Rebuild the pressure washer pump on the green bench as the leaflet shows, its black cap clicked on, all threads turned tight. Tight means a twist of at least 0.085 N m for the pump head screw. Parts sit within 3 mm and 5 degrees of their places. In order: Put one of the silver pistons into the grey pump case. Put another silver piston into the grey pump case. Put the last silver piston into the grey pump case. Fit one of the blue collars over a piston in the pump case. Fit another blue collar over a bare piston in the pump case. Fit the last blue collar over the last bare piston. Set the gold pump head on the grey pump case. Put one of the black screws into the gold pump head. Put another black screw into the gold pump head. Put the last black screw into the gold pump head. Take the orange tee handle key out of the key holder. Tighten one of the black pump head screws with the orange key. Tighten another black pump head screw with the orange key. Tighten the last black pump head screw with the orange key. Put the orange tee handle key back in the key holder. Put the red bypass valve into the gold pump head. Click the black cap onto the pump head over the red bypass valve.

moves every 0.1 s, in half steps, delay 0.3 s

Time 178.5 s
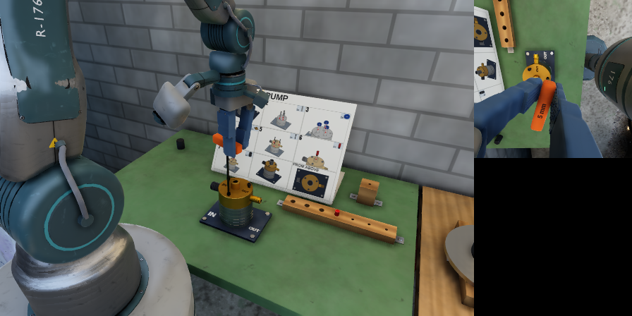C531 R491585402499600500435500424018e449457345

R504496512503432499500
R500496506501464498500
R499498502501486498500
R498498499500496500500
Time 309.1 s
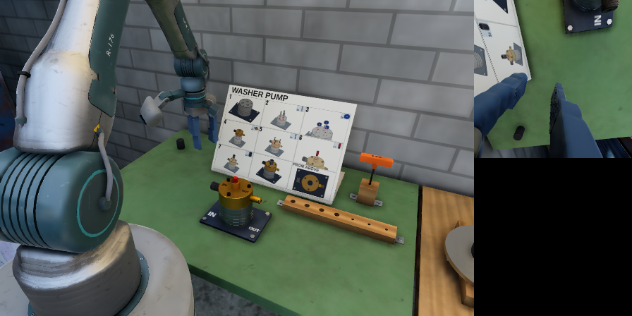C531 R463615464500600499421500438042e450483397

R448522593502476501500
R448524593502478501500
R449528591502478501500
R450530589502480501500
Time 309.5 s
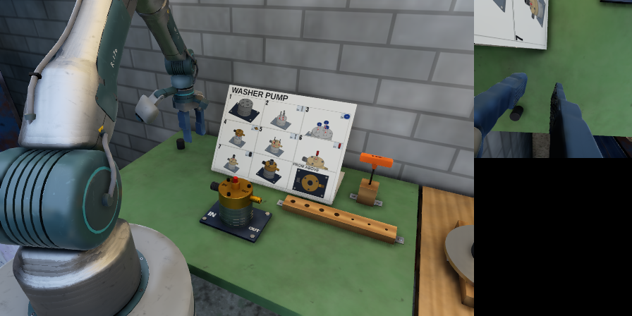C531 R452619483500600499435499424042e445495409

R454536583503484499500
R460542574504488500500
R472540551504492502500
R485532526502494501500
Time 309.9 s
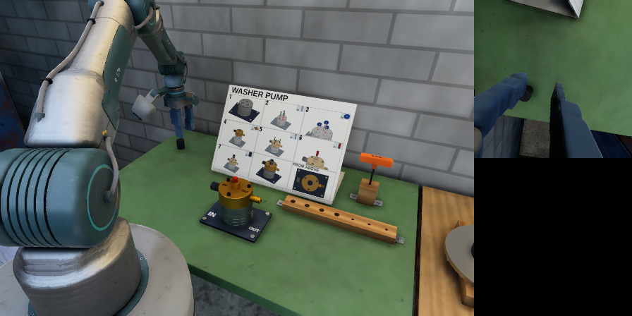C531 R441625502500600499447499415042e439512420

R496518509
hold
R501500498
hold
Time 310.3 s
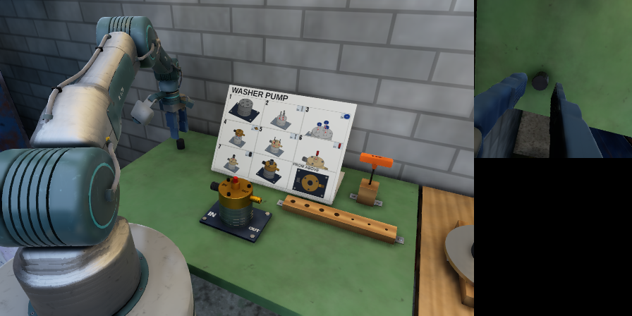C531 R435634513500600499453499412042e436529426

hold
hold
R503496497
R504494495
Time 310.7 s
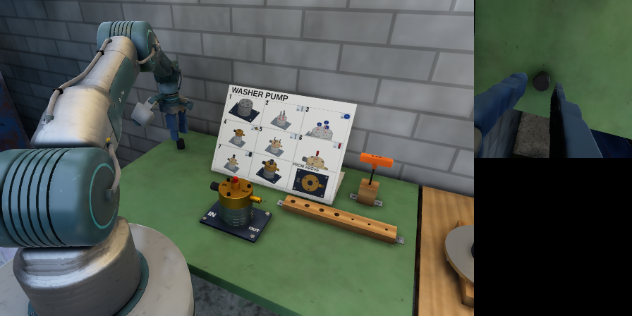C531 R435635514500600500453500411042e435531427

hold
hold
hold
R502518501
R502536505
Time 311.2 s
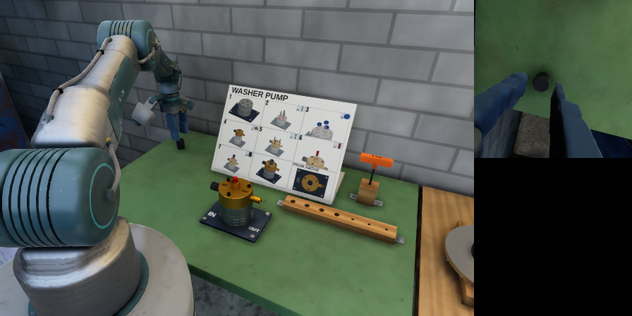C531 R435635514500600500453500412042e436530427

R504548506
R505540504
R503524499
hold
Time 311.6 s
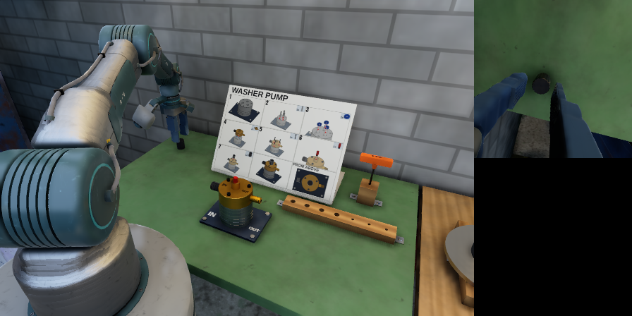C531 R435638514500600499453500412042e436534427

hold
R502496496502500501460
R502496496502500501460
R502496496500500500460
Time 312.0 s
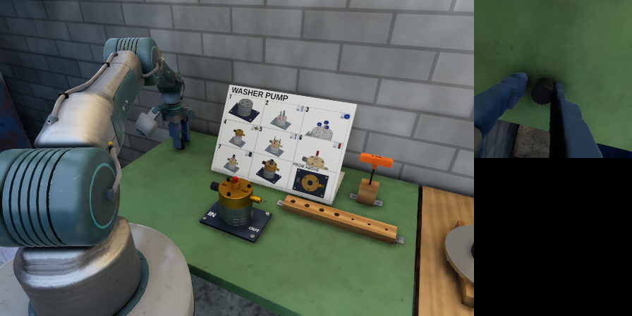C531 R435644515500600500453500412042e436539429

R500496496500500500460
hold
hold
R502494496
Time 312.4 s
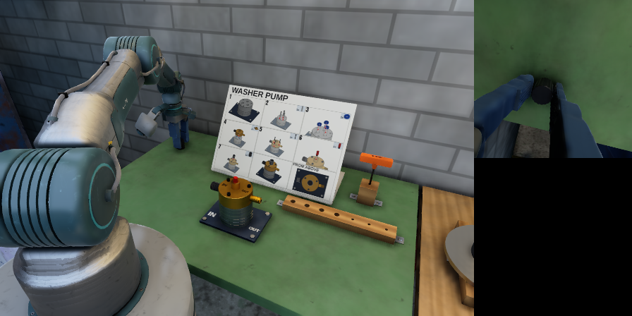C531 R436644515500600500453500412030e436539428

R503478493
R508458486
R519438465
R532432440
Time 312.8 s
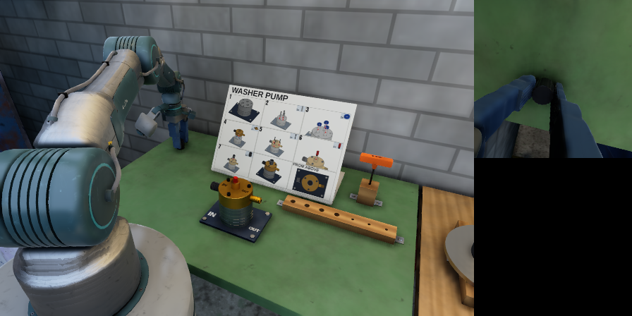C531 R435644515500600500453500412029e436539428

R540432419
R544438410
R548446407
R548448407
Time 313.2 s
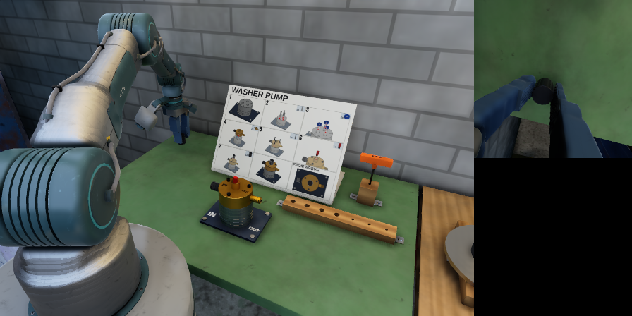C531 R439635509500600501453501412029e438523424

R548452405
R548452405
R551454404
R551456404
